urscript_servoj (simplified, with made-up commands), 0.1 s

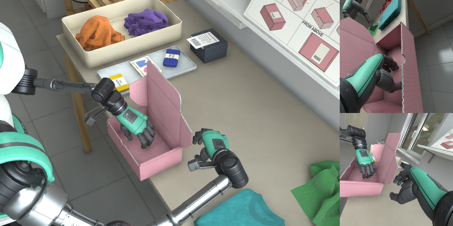R joints 47 33 -16 73 100 -81 -52, 568 -178 904, -7 53 -85, 43 78 45, 31, tips 15 24 125, 21 69 126, 4 70 125, -12 70 121, -27 71 109. L joints 40 33 -49 114 41 -68 -10, 464 24 799, 16 9 -98, -46 89 0, 43, tips 15 -17 124, 21 -74 125, 4 -76 125, -13 -77 122, -28 -79 109. Torso joints 219. Base. Camera 80 -850 1871, 36 61 -70, 87 -50 1
right: servoj([0.8116, 0.5797, -0.2869, 1.2812, 1.7472, -1.4166, -0.9002])
right: rq_move(174)
right: set_thumb([0.015, 0.024, 0.125])
right: set_index([0.021, 0.069, 0.126])
right: set_middle([0.004, 0.070, 0.125])
right: set_ring([-0.012, 0.070, 0.121])
right: set_little([-0.027, 0.071, 0.109])
left: servoj([0.6929, 0.5738, -0.8596, 1.9826, 0.7161, -1.1894, -0.1691])
left: rq_move(142)
left: set_thumb([0.015, -0.017, 0.124])
left: set_index([0.021, -0.074, 0.125])
left: set_middle([0.004, -0.076, 0.125])
left: set_ring([-0.013, -0.077, 0.122])
left: set_little([-0.028, -0.079, 0.109])
set_torso([0.219])
set_base([0.000, 0.000, 0.0000])

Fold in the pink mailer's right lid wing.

right: servoj([0.6616, 0.6510, -0.2667, 1.5217, 1.7260, -1.2629, -0.7379])
right: rq_move(173)
right: set_middle([0.005, 0.069, 0.125])
right: set_little([-0.027, 0.072, 0.109])
left: servoj([0.6968, 0.5630, -0.8731, 1.9609, 0.7051, -1.1989, -0.1695])
left: rq_move(121)
left: set_thumb([0.015, -0.017, 0.125])
left: set_index([0.022, -0.091, 0.125])
left: set_ring([-0.013, -0.076, 0.122])
set_torso([0.218])
set_base([0.000, 0.000, 0.0001])
